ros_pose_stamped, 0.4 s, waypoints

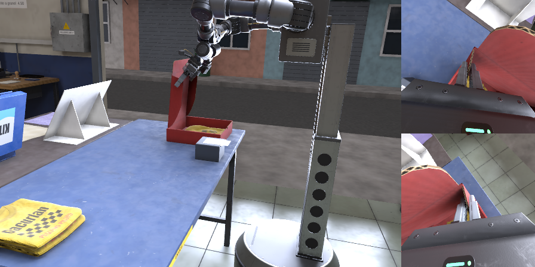R 624 -121 1098, 59 -19 -79, -34 -94 -2, 7. L 615 134 1098, 57 24 -78, 41 -91 2, 7. Base. Camera 11 1652 1331, 28 -92 -28, -95 -31 4
right_pose: {position: {x: 0.6240, y: -0.1212, z: 1.0981}, orientation: {x: 0.930, y: -0.168, z: 0.324, w: 0.046}}
right_gripper: {position: 0.0068}
left_pose: {position: {x: 0.6149, y: 0.1339, z: 1.0983}, orientation: {x: -0.922, y: -0.203, z: -0.323, w: 0.058}}
left_gripper: {position: 0.0071}
base: {forward: 0.0000, left: 0.0000, turn_left: 0.000}

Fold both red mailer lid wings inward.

right_pose: {position: {x: 0.6229, y: -0.1205, z: 1.0980}, orientation: {x: 0.932, y: -0.159, z: 0.323, w: 0.045}}
right_gripper: {position: 0.0082}
left_pose: {position: {x: 0.6136, y: 0.1334, z: 1.0982}, orientation: {x: -0.925, y: -0.195, z: -0.321, w: 0.058}}
left_gripper: {position: 0.0083}
